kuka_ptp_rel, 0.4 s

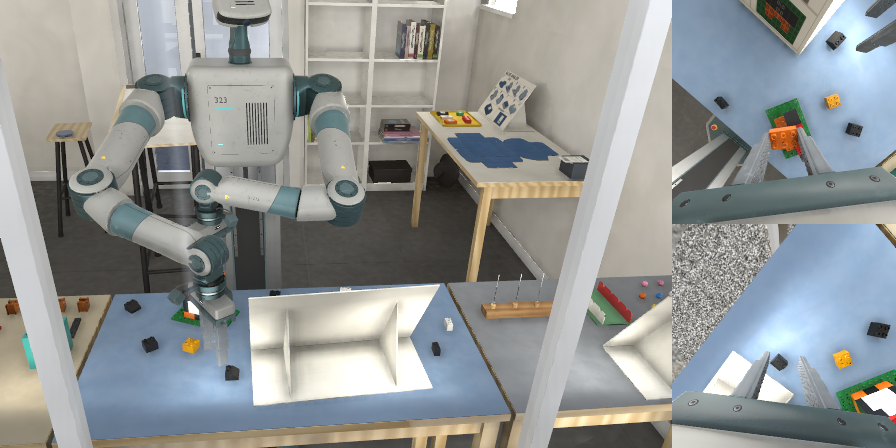R joints 73 18 -89 73 -104 82 -64, 684 -80 85, 0 0 -100, -86 -51 0, 52. L joints 67 5 -87 109 69 -99 152, 432 -89 135, 0 0 -100, 77 -64 -1, 47. Torso joints 809. Base. Camera 1714 17 934, -88 15 -45, 15 99 3

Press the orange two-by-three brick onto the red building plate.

L: PTP_REL {A1 -2.27, A2 -3.29, A3 0.31, A4 -4.13, A5 -2.79, A6 -0.60, A7 9.15}
L: GRIP(36.7)
